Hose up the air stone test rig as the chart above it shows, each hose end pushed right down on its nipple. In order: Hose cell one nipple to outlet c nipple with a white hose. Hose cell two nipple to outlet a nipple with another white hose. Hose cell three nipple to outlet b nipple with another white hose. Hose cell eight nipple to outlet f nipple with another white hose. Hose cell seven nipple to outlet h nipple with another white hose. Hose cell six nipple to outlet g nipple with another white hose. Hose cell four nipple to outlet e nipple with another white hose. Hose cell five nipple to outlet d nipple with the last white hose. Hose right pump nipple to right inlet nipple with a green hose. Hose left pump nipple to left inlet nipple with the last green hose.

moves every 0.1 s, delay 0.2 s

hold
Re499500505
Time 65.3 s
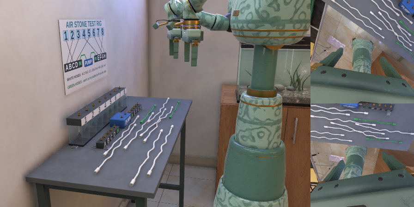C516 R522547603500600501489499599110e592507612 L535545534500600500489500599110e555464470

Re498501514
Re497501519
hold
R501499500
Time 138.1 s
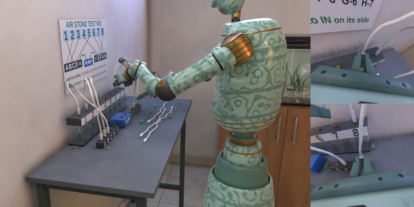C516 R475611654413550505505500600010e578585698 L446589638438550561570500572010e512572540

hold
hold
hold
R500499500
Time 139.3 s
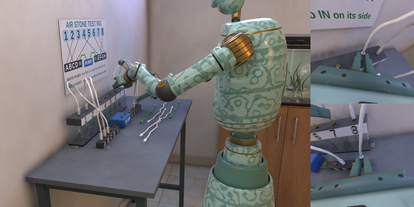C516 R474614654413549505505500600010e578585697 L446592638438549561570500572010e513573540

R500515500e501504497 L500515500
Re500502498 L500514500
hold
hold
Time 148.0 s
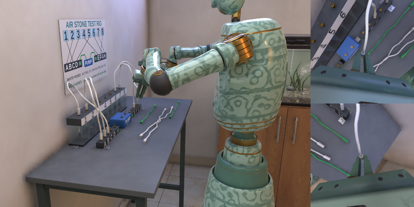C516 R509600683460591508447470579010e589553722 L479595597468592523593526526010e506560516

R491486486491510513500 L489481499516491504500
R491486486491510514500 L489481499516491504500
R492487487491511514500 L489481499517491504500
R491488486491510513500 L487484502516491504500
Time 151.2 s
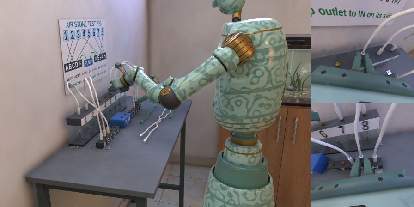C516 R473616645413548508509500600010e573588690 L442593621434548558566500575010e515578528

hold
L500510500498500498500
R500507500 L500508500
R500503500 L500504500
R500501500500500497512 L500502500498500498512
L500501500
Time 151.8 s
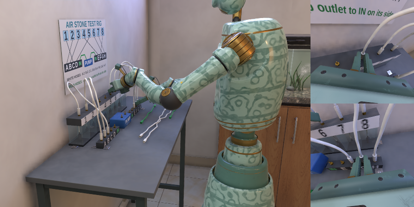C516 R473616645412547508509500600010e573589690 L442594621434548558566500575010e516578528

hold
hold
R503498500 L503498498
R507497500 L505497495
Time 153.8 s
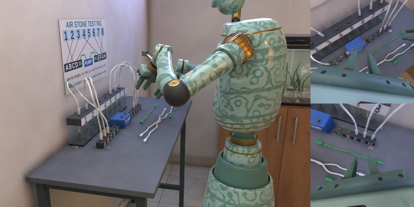C516 R502607644438579502472475593031e574578702 L484583580456580541585521549031e518562490

R513502507510490486503 L501516482485509496504
R513502507510490487500 L501516482485508496500
R513502507509490487503 L501516482484508496503
R513502508509490486500 L501515482484509496500
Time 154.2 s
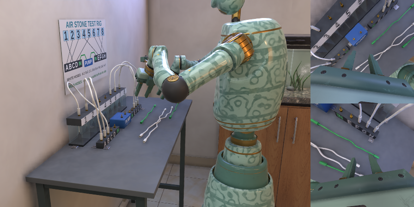C516 R507607647452588505455471584038e571575703 L484589574465589529591524534038e517559490

R513501508509490486504 L501514482485509496503
R513501507509490486500 L500515482485509496500
R513501507510490486503 L500515482484509497504
R513501508510490487500 L500515482484508497500
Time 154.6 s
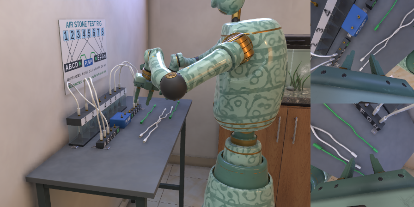C516 R512608650469594512437470572045e567570704 L484596566474596512596524516044e516557491

R513500508509490487503 L501514482485508496503
R513500507509489486500 L501514481485509496500
R513500507509490486503 L500513481484509497503
R513500508509490487500 L499513482484508497500
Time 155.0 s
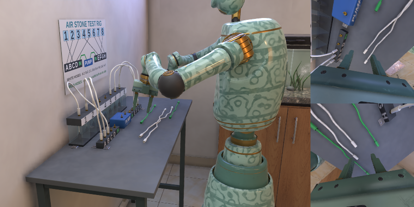C516 R517609653485596522422475557051e561564704 L484602558479598493598520499051e514556493

R511502507509490487500e484480495 L500514485484508496500
R509505503509490486500e480480491 L501515490485509496500
R506509499509490487500e478484486 L501516495485509497500
R503513496509490488500e479492481 L502517501486508497500
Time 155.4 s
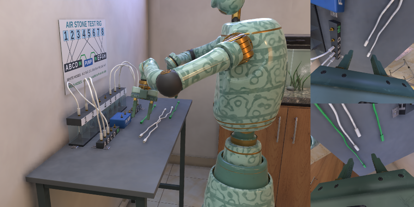C516 R523609656499594533410484542054e556557702 L484608551483595473598512482054e512555496

R501513496507492490500e482497481 L502514504488506497500
R500509496505494492500e487499485 L502509504491505498500
R500505497503497496500e492499491 L502505502495503499500
R500502498501499499500
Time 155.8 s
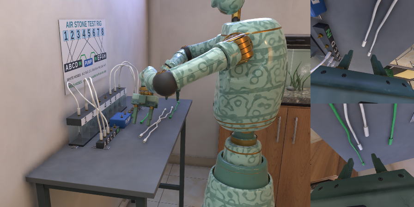C516 R524614655510588546404496527054e547553695 L485615550484589456595502469054e509557504

hold
hold
L500500500
R500501500500498500464 L500501500500500500469
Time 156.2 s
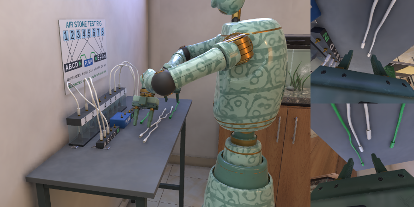C516 R524616655512587549403500525054e545553693 L485616551483587453594500467054e508558507

R500503500500496500500 L500503500
R499508500500495500475 L499508500500499500468
R499513500500495500500 L499513500
R500517500 L500517500
R500517500 L500517500
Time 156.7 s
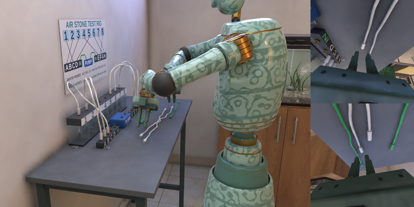C516 R523618655509587549402500519017e546556692 L485619551484587453595500467022e509560507

R500515500500499500500 L501515500
R500510500 L501511500e505511501
R500505500 L500505500e504508501
L500502500
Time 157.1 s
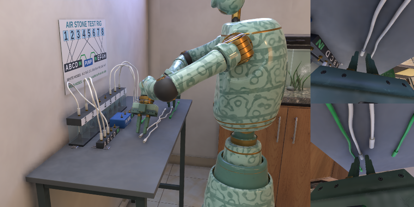C516 R523625655509586550401500517017e548562691 L485626551484587453595500468022e511565508

R501500499
L501500500
R500500500500500500483 L501499500500500500478
hold
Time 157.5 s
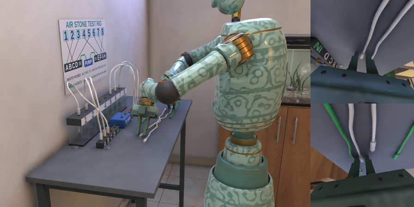C516 R523626655508586549401500517017e548562691 L485627551484587453595500467022e512566508

hold
hold
hold
hold
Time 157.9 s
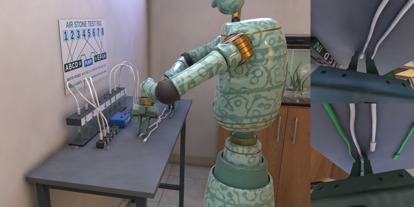C516 R523626655509586549401500517010e548562691 L485627551484587453595500467022e512566508

hold
hold
hold
hold
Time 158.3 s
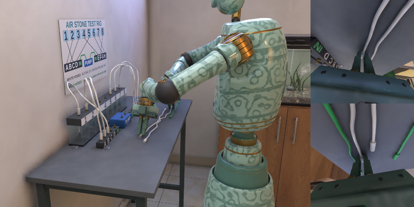C516 R523626655509586549401500517010e548562691 L485627551484587453595500467010e512566508

R500494499498502502500 L501495501502499501500
R500488498497504504500 L501488502505497502500
R499480497495506507500 L500480503509494503500
R497476495493508510500e506490513 L499475505512492503500
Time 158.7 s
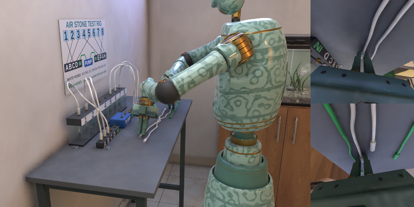C516 R523625654508587548402499518010e548562692 L485626551484587454595501468010e511566508

R495476494491510512500 L498474506513492504500
R492480494491511512500 L496476506514491504500
R489484493491511512500 L494480506515491504500
R488487492491510512500 L492483506515491504500
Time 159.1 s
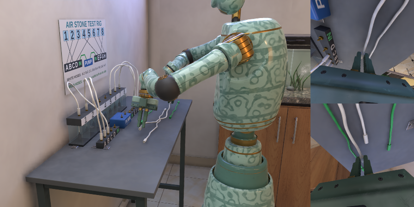C516 R521615652499593537406487532010e551557698 L484616553482593468597511480010e512560500

R487489492490510513500 L492484506515490505500
R487489492490510513500 L492483506515490505500
R487489493491511513500 L492483506516491505500
R487488492491511513500 L491484506516491505500
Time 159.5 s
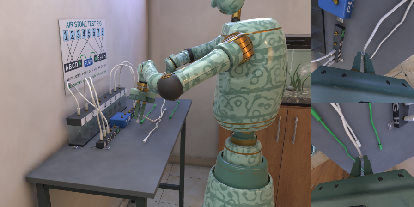C516 R516610649487596525416476548010e554557701 L481608556479597486598521498010e514559494

R487488492491510512500 L491484506515491505500
R487488493490510513500 L491483506515491505500
R487488494490511513500 L491482506515491505500
R487488493491511513500 L492482506515491504500
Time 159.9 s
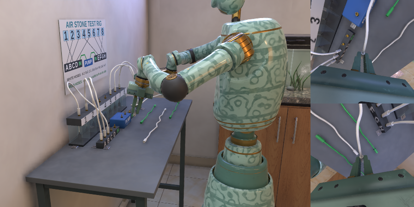C516 R511606646475595516428470562010e556558702 L477602558474596503596526514010e517558490

R487487493491510513500e505509500 L492483506516491504500
R487487493491510513500 L491483505516490505500
R487487493490510513500 L491482505515490505500
R487487494490510513500 L491481506515491505500
